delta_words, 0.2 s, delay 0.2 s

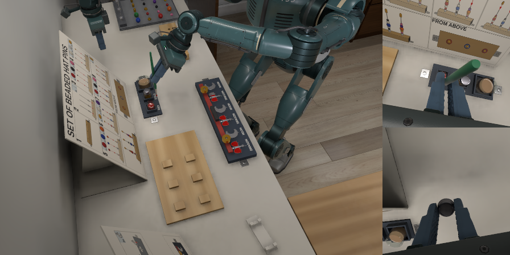R -341 725 975, 0 100 0, -37 0 93, 24. L -133 699 764, -57 81 -17, -30 0 96, 7. Base. Camera 843, -2 78 63, 100 3 0

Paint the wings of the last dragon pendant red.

R right 0 close 6 L right 96 up 2 away 22 ccw 29 close 7 B500500500
